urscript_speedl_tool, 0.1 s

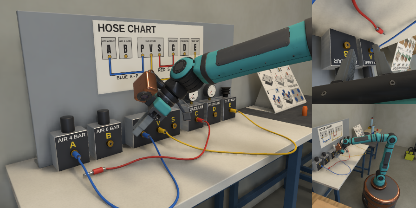R -63 237 709, -69 72 -5, 7 1 -100, 32. Camera 350, -1 22 98, 100 2 0

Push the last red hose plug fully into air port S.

speedl(in_tool([-0.070, 0.015, 0.194, -0.69, -0.01, -0.71]), a=5)
rq_move(180)
